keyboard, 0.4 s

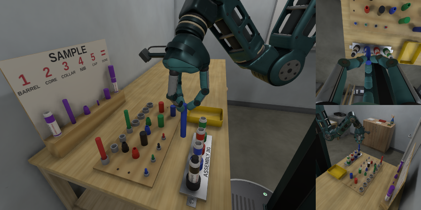R 54 191 328, -1 100 0, 70 1 72, 10, tips 0 -13 152, 12 7 152, -12 7 152. Base. Camera 406, -3 50 87, 100 6 0

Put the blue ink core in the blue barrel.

> d35 r1 s18 x10 thumb 0 -3 2 index 4 2 3 middle -4 2 3
